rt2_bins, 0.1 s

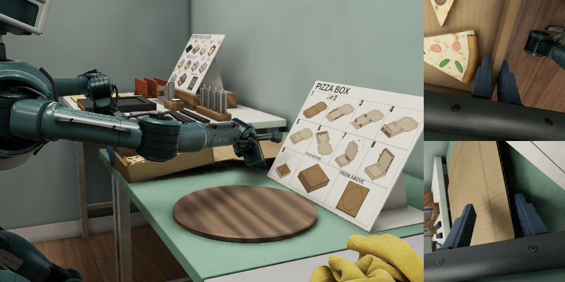R 706 -91 846, 62 61 -49, 1 -63 -78, 53. L 320 88 836, 15 1 -99, -99 -1 -15, 9. Base. Camera 57 -1303 1198, 37 90 -22, 92 -38 0

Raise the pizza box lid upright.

0 127 130 130 124 122 137 132 128 128 128 128 130 128 255 128 128 128
